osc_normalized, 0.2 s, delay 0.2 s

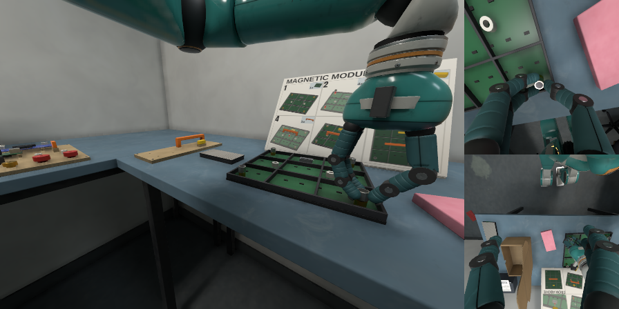R 290 -150 1085, 0 0 -100, 0 100 0, 126, tips 0 -75 146, 12 74 147, -12 74 147. L 441 -4 833, 0 0 -100, -36 -93 0, 5, tips 0 11 145, 12 -12 146, -12 -11 146. Base. Head 33 16. Camera 172 50 941, 81 52 -27, 54 -84 0

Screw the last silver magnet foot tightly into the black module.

[0.000, 0.000, 0.000, 0.000, 0.000, 0.000, -1.00, 0.000, 0.000, 0.000, 0.000, 0.000, 0.000, 0.000, 0.000, 0.000, -0.007, 0.008, -0.001, 0.002, -0.002, -0.665, 1.00, 0.000, 0.000, 0.000, 0.000, 0.000, 0.000, 0.000, 0.000, 0.000, 0.000, 0.000, 0.000, 0.000, 0.000]
